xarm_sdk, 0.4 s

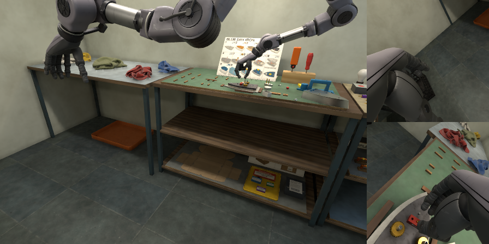R 282 -412 868, -1 0 -100, 99 12 -1, 18, tips 15 31 124, 22 64 126, 5 63 125, -11 40 65, -27 38 59. L 592 425 985, 0 0 -100, -100 0 0, 96, tips 15 12 123, 26 -105 124, 5 -106 125, -16 -106 122, -40 -102 103. Base. Camera -62 798 1141, 48 -77 -43, -85 -53 1
right.set_servo_cartesian([281.7, -412.0, 867.7, -179.7, -0.3, 96.9])
right.set_gripper_position(157)
right.move_thumb(15.0, 30.9, 124.0)
right.move_index(21.9, 63.7, 125.7)
right.move_middle(5.0, 63.4, 125.3)
right.move_ring(-11.3, 40.1, 65.1)
right.move_little(-27.1, 37.9, 59.0)
left.set_servo_cartesian([592.2, 424.8, 984.6, 180.0, 0.0, -90.0])
left.set_gripper_position(850)
left.move_thumb(15.0, 12.0, 123.1)
left.move_index(25.9, -105.4, 124.4)
left.move_middle(5.0, -106.2, 125.3)
left.move_ring(-16.1, -106.3, 121.7)
left.move_little(-39.7, -102.0, 103.2)
base.move(0.0, 0.0, 0.0)

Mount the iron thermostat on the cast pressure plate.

right.set_servo_cartesian([281.8, -412.0, 871.0, -179.7, -0.3, 96.9])
right.set_gripper_position(159)
right.move_thumb(14.9, 31.0, 124.0)
right.move_index(21.7, 63.1, 125.7)
right.move_middle(5.0, 63.5, 125.3)
right.move_ring(-11.5, 40.2, 65.2)
right.move_little(-27.3, 37.9, 58.7)
left.set_servo_cartesian([592.2, 425.1, 984.8, 180.0, 0.0, -90.0])
base.move(0.2, 0.1, 0.0)
